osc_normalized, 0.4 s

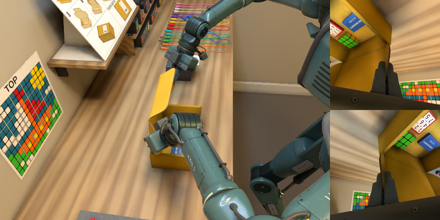R 526 -168 942, 41 43 -80, -76 64 -4, 2. L 513 98 941, 45 -40 -80, 71 71 4, 2. Base. Camera 359 587 1553, 18 -70 -69, -98 -18 -6

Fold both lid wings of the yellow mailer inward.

[-0.052, 0.048, -0.011, 0.026, -0.022, -0.443, 1.00, -0.044, -0.053, -0.005, -0.020, -0.017, 0.444, 1.00, 0.000, 0.000, 0.000]
